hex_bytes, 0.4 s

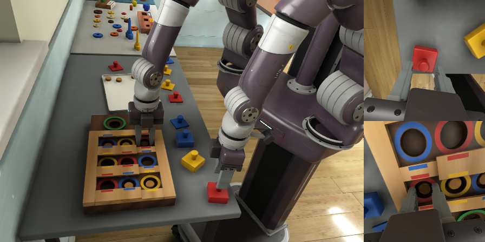R -47 555 630, 0 100 0, -98 0 -20, 28. L 165 526 477, 0 100 0, -1 0 100, 40. Base. Camera 603, 7 60 80, 99 -12 0

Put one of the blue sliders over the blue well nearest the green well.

7AB7EF6EB800800800B4A800800800800800800924800800800
